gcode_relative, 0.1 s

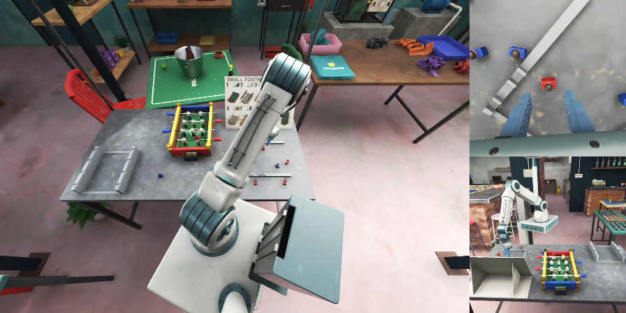R 31 -530 76, 0 0 -100, -93 36 0, 39. Base. Head -67 56. Camera -49 84 811, 22 -51 -83, -92 -39 0

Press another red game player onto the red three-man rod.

G4 P0
